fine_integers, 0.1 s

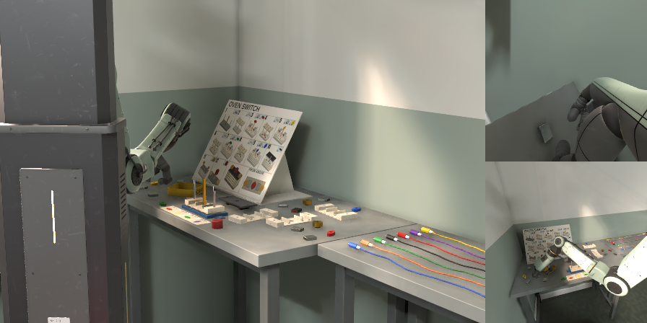R 647 -51 38, 27 -13 -95, 53 84 4, 21, tips 22 28 129, 22 84 131, 8 52 89, -13 48 80. Base. Camera -1642 -491 545, 98 7 -19, 7 -100 0
64711,-5103,3832,7996,27232,-654,2100,2187,2825,12873,2242,8443,13067,824,5227,8924,-1301,4813,8006,0,0,0

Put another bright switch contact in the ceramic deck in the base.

64622,-5202,3595,9225,27390,-703,1899,2187,3025,12873,2242,8243,13067,826,5227,8933,-1384,4891,8046,-1,0,0
